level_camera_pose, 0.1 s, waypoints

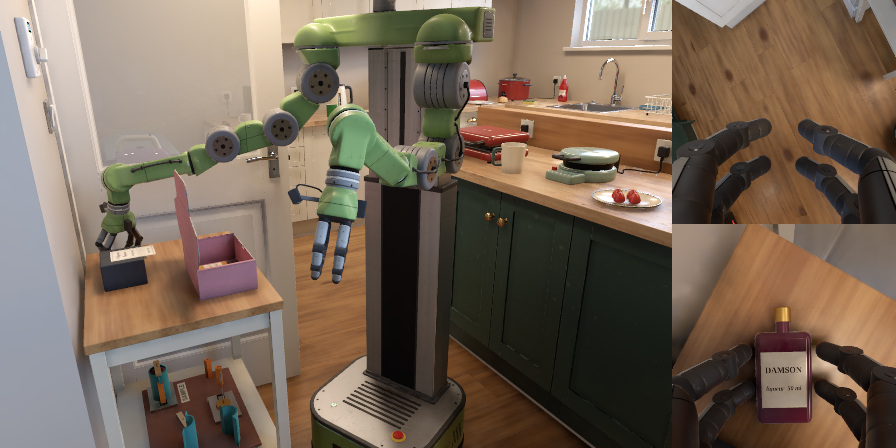R -675 570 1420, -21 97 15, 58 0 82, 53, tips 18 -34 147, 18 35 147, -18 35 147, -18 -35 147. L -25 368 805, -19 93 -32, 5 34 94, 21, tips 19 19 146, 18 -19 147, -18 -19 147, -18 19 147. Base. Camera 1394, -1 33 94, 100 3 0
R331642605479597515558500582053t500500500i500500500m500500500r500500500 L494592451481593468505534594021t500500500i500500500m500500500r500500500 B500500500

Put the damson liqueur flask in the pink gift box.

R331643605479597515558500581033t500506499i500492499m500492499r500508499 L494592451481593468505534594022
